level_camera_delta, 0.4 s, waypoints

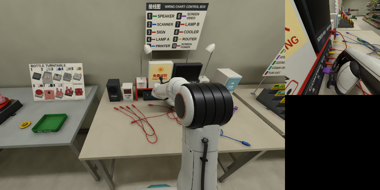R 223 591 713, -6 81 59, 99 10 -4, 4, tips 24 47 155, 25 87 157, 9 60 103, -14 58 90, -30 54 82. Base. Head -3 37. Camera 622, 0 60 80, 100 0 0

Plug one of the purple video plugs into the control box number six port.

R501499500500500500505t500497500i499505500m500501503r500499503l500501501 B500500500
